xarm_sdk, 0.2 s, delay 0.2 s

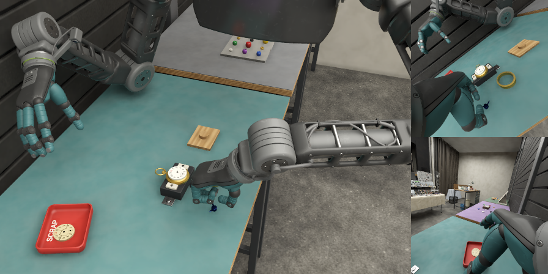R 467 -273 166, 19 50 -84, 95 10 28, 96, tips 15 -12 123, 21 106 124, 4 106 125, -13 107 122. L 414 14 26, 0 0 -100, 4 100 0, 5, tips 17 -32 104, 19 -59 105, 6 -44 73, -10 -40 65. Base. Camera 956 187 660, -73 -26 -63, -33 94 0
right.set_servo_cartesian([467.2, -273.0, 166.1, 161.6, -27.3, 105.0])
right.set_gripper_position(850)
right.move_thumb(15.5, -11.9, 122.9)
right.move_index(21.1, 105.6, 124.2)
right.move_middle(3.9, 106.3, 125.3)
right.move_ring(-12.6, 106.7, 121.6)
left.set_servo_cartesian([414.0, 13.7, 26.5, 179.8, -0.3, 177.5])
left.set_gripper_position(41)
left.move_thumb(17.2, -31.5, 104.4)
left.move_index(19.0, -58.7, 105.2)
left.move_middle(6.0, -43.6, 73.5)
left.move_ring(-9.9, -40.5, 65.2)
base.move(0.0, 0.0, 0.0)

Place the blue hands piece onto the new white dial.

right.set_servo_cartesian([467.4, -273.1, 166.3, 161.5, -27.3, 104.9])
right.move_thumb(15.5, -12.0, 122.9)
left.set_servo_cartesian([415.5, 15.1, 12.9, 179.8, -0.1, 177.1])
left.set_gripper_position(94)
left.move_thumb(17.3, -28.4, 106.8)
left.move_index(17.6, -64.7, 108.1)
left.move_middle(6.0, -43.6, 74.2)
left.move_ring(-9.9, -40.2, 65.9)
base.move(0.0, 0.1, 0.0)
